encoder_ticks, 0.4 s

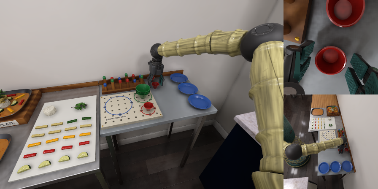R joints 114 24 49 76 -60 -69 28, 901 -156 21, 0 -1 -100, 18 -98 1, 71. Torso joints 565. Base. Head -4 39. Camera 136 -7 546, 77 -5 -63, -7 -100 0
3345,2322,2609,2912,1369,1264,2367,71,565,0,0,2048,2002,2492

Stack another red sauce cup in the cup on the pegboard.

3345,2321,2609,2911,1370,1263,2366,47,565,0,0,2048,2002,2492
